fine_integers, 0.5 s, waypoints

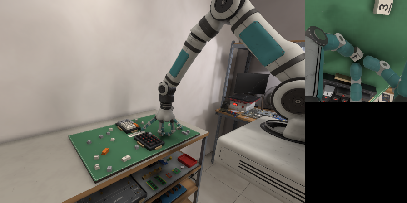R 540 63 17, 0 0 -100, -89 45 0, 22, tips 0 -19 133, 113 -37 129, 11 15 133, -11 15 133, -113 -37 129. Base. Camera -27 583 415, 76 -58 -27, -60 -80 4
54022,6289,1664,16404,-26770,-14,2188,0,-1894,13266,11254,-3675,12928,1129,1507,13302,-1148,1521,13302,-11255,-3676,12927,0,0,0

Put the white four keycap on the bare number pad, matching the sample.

54022,6277,1487,16407,-26773,-7,0,0,-1219,13268,11281,-3678,12904,764,984,13260,-647,824,13223,-11283,-3678,12902,2,4,1
